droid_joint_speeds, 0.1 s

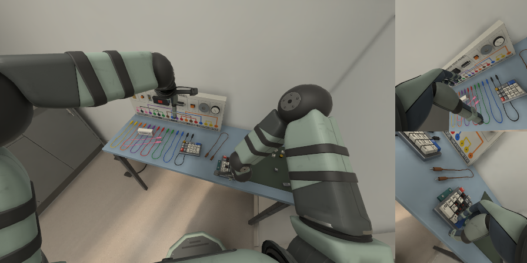R joints 122 12 21 132 40 32 35, 398 -212 53, -12 7 -99, 90 -42 -14, 15, tips 12 20 105, 13 59 106, 6 36 62, -8 34 55. L joints 147 -1 43 85 44 -24 -3, 571 26 360, 0 0 -100, -100 0 0, 81, tips 13 10 103, 18 -89 104, 3 -89 105, -11 -90 102. Torso joints 772. Base. Camera 134 -11 685, 67 -9 -73, -13 -99 0

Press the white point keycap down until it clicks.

[0.00, 0.00, 0.00, 0.00, 0.00, 0.00, 0.00, 0.82, 0.000, 0.000, 0.000, 0.000, 0.000, 0.000, 0.000, 0.000, 0.000, 0.000, 0.000, 0.000, 0.00, 0.00, 0.00, 0.00, 0.00, 0.00, 0.00, 0.00, 0.000, 0.000, 0.000, 0.000, 0.000, 0.000, 0.000, 0.000, 0.000, 0.000, 0.000, 0.000, 0.000, 0.000, 0.000, 0.00]
